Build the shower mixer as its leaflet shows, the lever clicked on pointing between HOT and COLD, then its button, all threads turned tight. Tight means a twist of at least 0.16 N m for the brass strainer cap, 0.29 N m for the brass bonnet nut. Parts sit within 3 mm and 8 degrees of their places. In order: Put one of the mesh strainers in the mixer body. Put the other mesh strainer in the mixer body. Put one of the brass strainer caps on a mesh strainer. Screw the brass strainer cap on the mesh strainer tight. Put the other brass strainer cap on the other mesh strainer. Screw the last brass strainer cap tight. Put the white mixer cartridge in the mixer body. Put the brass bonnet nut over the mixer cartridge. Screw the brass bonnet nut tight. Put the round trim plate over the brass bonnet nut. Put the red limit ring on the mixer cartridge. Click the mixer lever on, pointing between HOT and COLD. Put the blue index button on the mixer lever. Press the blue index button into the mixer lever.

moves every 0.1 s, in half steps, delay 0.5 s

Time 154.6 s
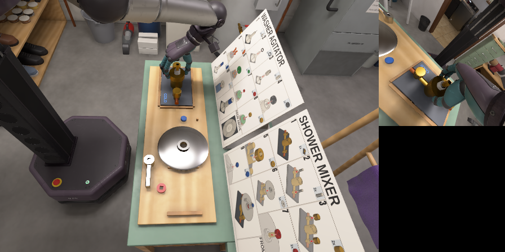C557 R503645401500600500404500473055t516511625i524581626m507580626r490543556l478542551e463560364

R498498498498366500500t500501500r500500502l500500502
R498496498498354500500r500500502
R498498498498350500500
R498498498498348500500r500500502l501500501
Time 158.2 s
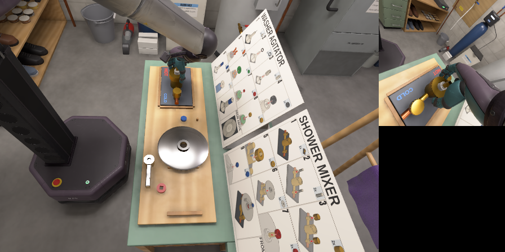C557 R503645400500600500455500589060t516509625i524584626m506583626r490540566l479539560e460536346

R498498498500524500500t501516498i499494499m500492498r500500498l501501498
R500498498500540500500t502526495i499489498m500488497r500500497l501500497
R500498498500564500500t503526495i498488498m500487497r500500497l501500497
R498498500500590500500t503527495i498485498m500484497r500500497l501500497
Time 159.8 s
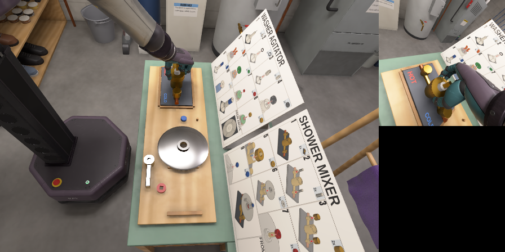C557 R503645401500600501585500553050t514512624i524577625m505577625r491541557l479540552e454522339

R496498502498644502500
R496498502498644502500
R496498504498644500500e517578552
R496498504498644502500
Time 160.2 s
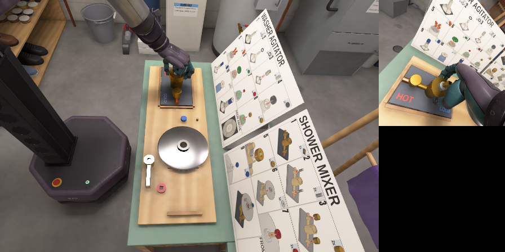C557 R503645400500600502598500479050t514512624i524577626m506577625r490542556l478541551e460524348

R496498504500644502500t505529494
R498498504500644502500
R498498504500644500500
R500498504500644500500
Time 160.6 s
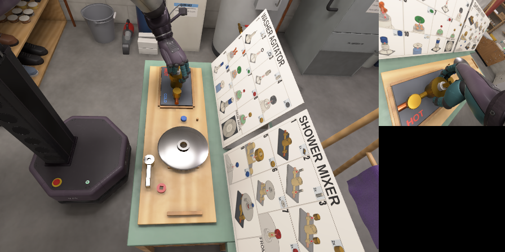C557 R503645400501600501556500417050t514512625i524577625m506577625r490543556l478542550e465533357

R500498502500646500500
R500498502502642500500e488554501
R500498500502628500500
R500498500502606500500
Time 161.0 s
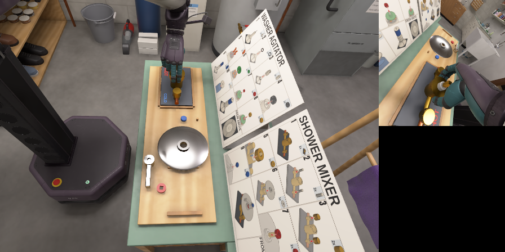C557 R503645400500600500484500401050t515513624i524578625m506578625r490543556l478542550e467545364

R500498500502572500500i498486498
hold
hold
hold
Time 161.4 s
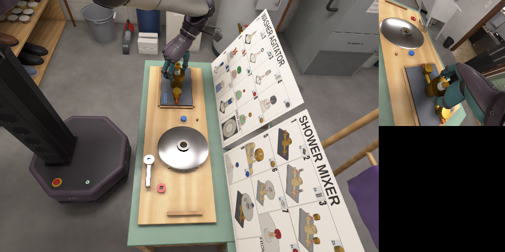C557 R503645400500600499421500439050t516513624i524578625m506578626r490543556l478542550e466553367

hold
hold
hold
hold
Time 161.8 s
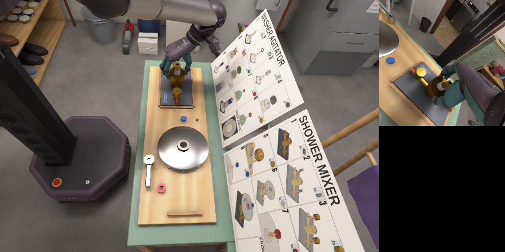C557 R503645401500600500404500473050t516513624i524578626m506578626r490543556l478542550e464557365

R502498498
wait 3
Rt502520497i498489499m500489498
Rt501507500i499496500m500496500
R500498498500498498500t500499500i500501500m500501500
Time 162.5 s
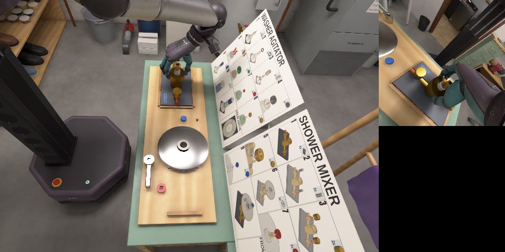C557 R503645401500600500403500474050t516513624i524579626m506578626r490543556l478542550e464558364

R500498498500496498500t500497500i500503500m500503500
R500498498500488498500t500495500i500505500m500504500
R498498498500482500500t500491499i500508499m500508499r500498504l500498504
R498498500500470500500t499495500i500505500m500507499l500499503
R498498498500454500500m500503500r500498507l501498506
R498498498500422500500t499501500r500500504l501499502
R498498498500390500500m500499500r500500504l500500502e513470513
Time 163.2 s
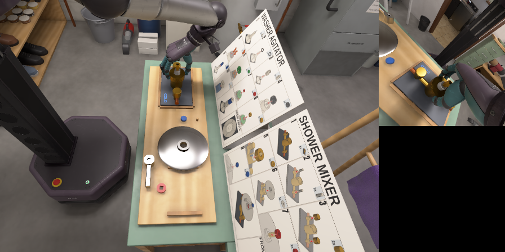C557 R503645401500600500404500473055t516512624i524581626m506581626r490543556l478542550e464558364

R496500500500366500500r500500502l500500502
R498498500498354500500r500500502
R498498500498350500500r500500502
R498498498498348500500l500500502e501438472
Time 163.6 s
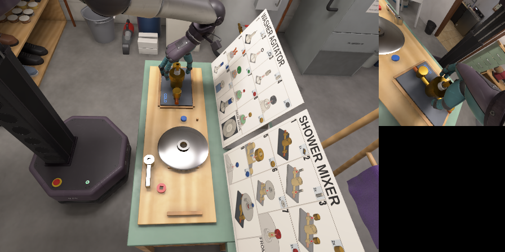C557 R503645400500600500408500461069t515505624i524588626m506589625r490541560l478540554e465556365

R496498498500348500500r500499501
R496498498500348500500l501500501
R496498498500348500500
R496498498500348500500e480424444
